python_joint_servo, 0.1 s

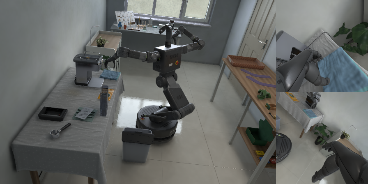R joints 80 105 -45 116 129 -83 -35, 303 -391 1044, 0 0 -100, 58 82 0, 96, tips 15 -12 123, 21 106 124, 4 106 125, -13 107 122, -28 104 102. L joints -24 110 18 121 57 -67 95, 446 431 865, -1 0 -100, -75 -67 0, 70, tips 15 -4 124, 21 -89 125, 4 -89 125, -12 -90 122, -27 -90 109. Torso joints 206. Base. Camera -1279 1688 1887, 60 -60 -53, -66 -74 10
right.servo_j([1.397, 1.824, -0.779, 2.018, 2.255, -1.452, -0.613])
right.gripper.move(0.096)
right.move_thumb(0.015, -0.012, 0.123)
right.move_index(0.021, 0.106, 0.124)
right.move_middle(0.004, 0.106, 0.125)
right.move_ring(-0.013, 0.107, 0.122)
right.move_little(-0.028, 0.104, 0.102)
left.servo_j([-0.420, 1.914, 0.307, 2.107, 1.001, -1.170, 1.657])
left.gripper.move(0.070)
left.move_thumb(0.015, -0.004, 0.124)
left.move_index(0.021, -0.089, 0.125)
left.move_middle(0.004, -0.089, 0.125)
left.move_ring(-0.012, -0.090, 0.122)
left.move_little(-0.027, -0.090, 0.109)
torso.move(0.206)
base.move(0.000, 0.000, 0.000)

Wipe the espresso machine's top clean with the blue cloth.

right.servo_j([1.397, 1.825, -0.780, 2.018, 2.257, -1.452, -0.614])
left.servo_j([-0.539, 1.977, 0.342, 2.074, 0.974, -1.142, 1.781])
left.move_index(0.021, -0.090, 0.125)
left.move_middle(0.004, -0.090, 0.125)
left.move_little(-0.027, -0.092, 0.108)
